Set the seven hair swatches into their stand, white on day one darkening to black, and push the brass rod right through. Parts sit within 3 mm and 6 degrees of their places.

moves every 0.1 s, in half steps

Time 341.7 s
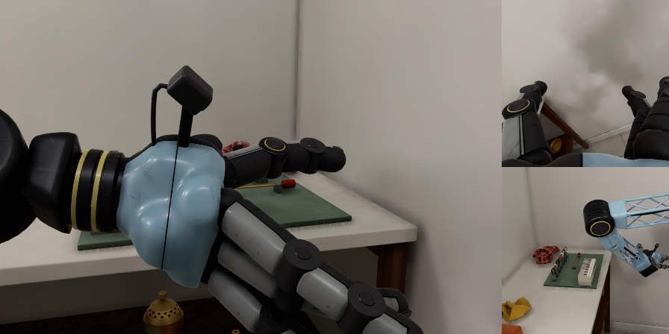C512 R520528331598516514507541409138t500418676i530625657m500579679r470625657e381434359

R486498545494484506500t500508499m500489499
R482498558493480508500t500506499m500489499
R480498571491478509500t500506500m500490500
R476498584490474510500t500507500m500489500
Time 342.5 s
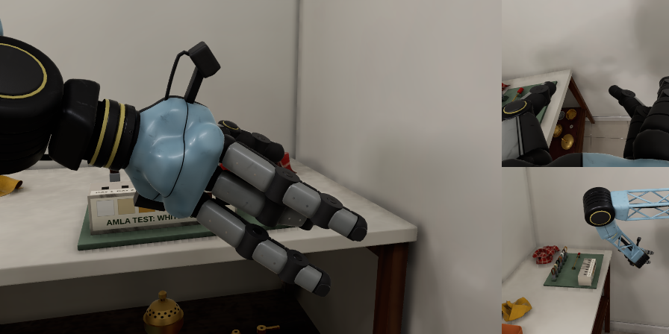C512 R511528364585533541532530410095t500435676i530625657m500553678r470625657e377419357

R467496613484474511500t500509500m500488500e519430505
R468496612484476511500t500509500m500488500e521430504
R468494612484480511500t500509500m500488500
R468494614484484511500t500509500m500488500
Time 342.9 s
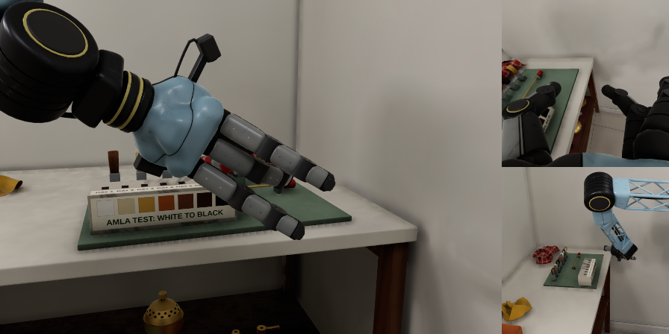C512 R504527386575544550544523413072t500444676i530625657m500539678r470625657e380406357

R466494615484486511500t500510500m500488500
R468494614484490511500t500511500m500490500
R467494613484494511500t500512500m500496500
R466494615484498511500t500512500m500497500
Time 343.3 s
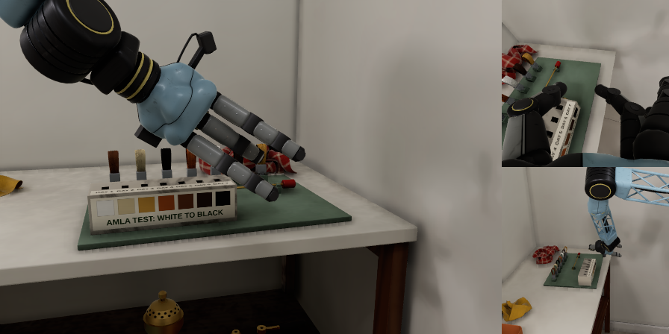C512 R498527410568555549548516414049t500455676i530625657m500527678r470625657e383396357

R466496615484502511500t500512500
R468496614484506511500t500512500
R466496615484508511500t500502499m500496499
R465496614485510511500t500509497i500496504m500484495r500496504e456594490
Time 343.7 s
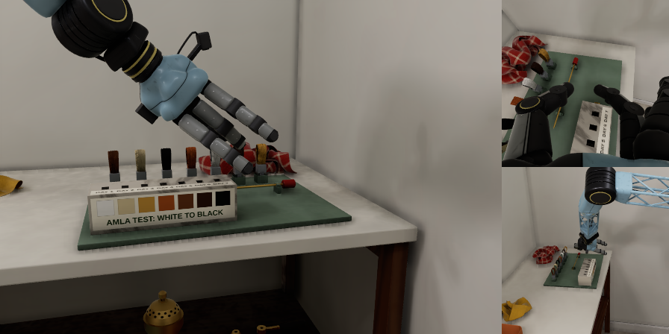C512 R492526433565565539544510411035t500467676i530625657m500526678r470625657e377403355

R463496610485512511500t500502500i500501500m500500501r500501500
R469496600486514512500t500504500
R474496593488514511500t500502501i500501499r500501499
R479498581490512510500m500504501
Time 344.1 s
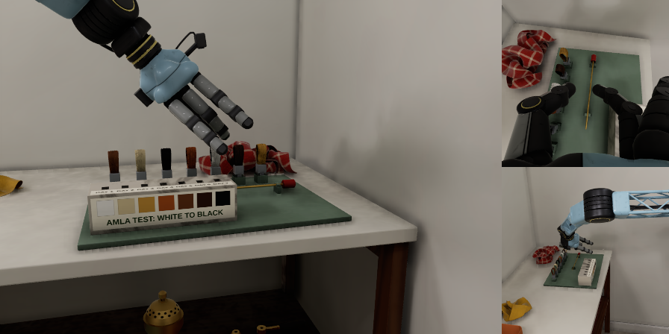C512 R485525454562574526535504406031t500470675i530624658m500524678r470624658e376421356

R478500572491510509500i500502498r500502498
R483498560495510507500
R488498548497508506500
R491500537497506506500
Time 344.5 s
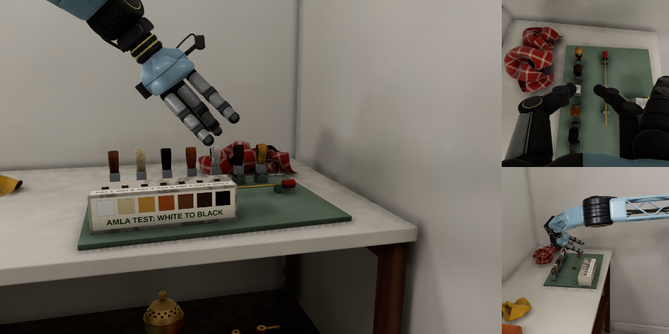C512 R481526466560578518527501404031t500472676i530623659m500526679r470623659e384429361

R492498527498504505500
R495500519499502503500
R497500511
R500500504498500501500
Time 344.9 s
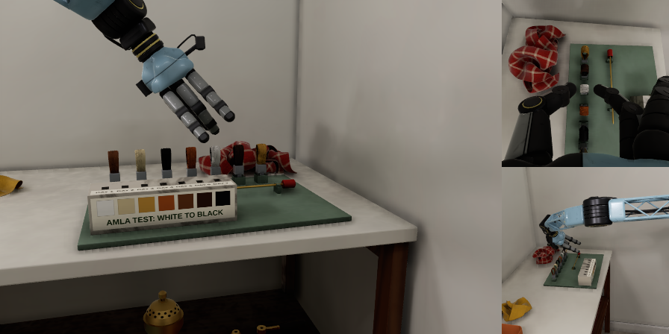C512 R480526471559579515525500403031t500472676i530623659m500526679r470623659e389431363

hold
hold
hold
hold
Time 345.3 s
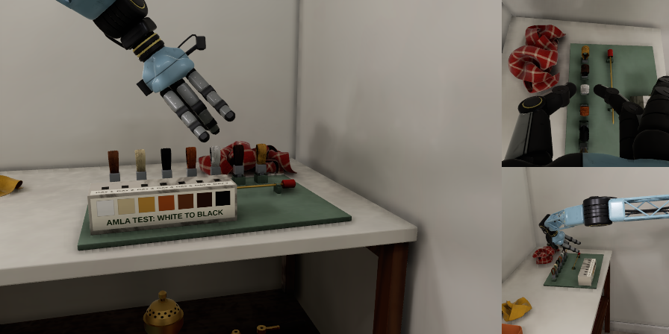C512 R480525471559580515525499403031t500472676i530623659m500526679r470623659e389430364

R500512500
R502526499
R503550498500502500500
R506564499
